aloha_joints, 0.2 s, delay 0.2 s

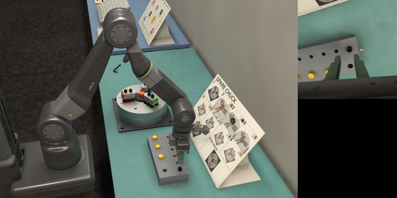R joints 6 43 96 1 42 3, 509 -108 113, 0 1 -100, -16 -99 -1, 28. Torso joints 509. Base. Camera 195 -969 1051, 17 79 -59, 98 -22 0
[0.099, 0.742, 1.670, 0.016, 0.729, 0.048, 0.26, 0.509, 0.000, 0.000, 0.000]

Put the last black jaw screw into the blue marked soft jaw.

[0.112, 0.778, 1.668, 0.004, 0.694, 0.021, 0.26, 0.509, 0.000, 0.000, 0.000]
